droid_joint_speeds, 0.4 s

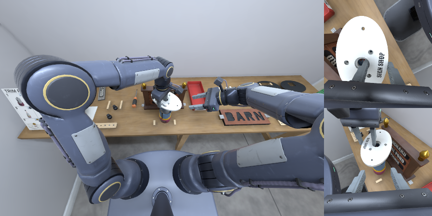R joints 88 -9 62 124 49 63 62, 368 -185 280, 33 71 -62, 90 -43 0, 60. L joints -45 34 -8 92 -12 67 95, 403 -26 243, 0 0 -100, -78 63 0, 45. Torso joints 587. Base. Head -3 56. Camera 43 -5 729, 55 -3 -83, -6 -100 0

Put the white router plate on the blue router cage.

[0.00, 0.00, 0.00, 0.00, 0.00, 0.00, 0.00, 0.46, 0.03, 0.04, -0.01, 0.10, 0.01, -0.15, 0.01, 0.68, 0.000, 0.000, 0.000, 0.000, 0.00, 0.00]
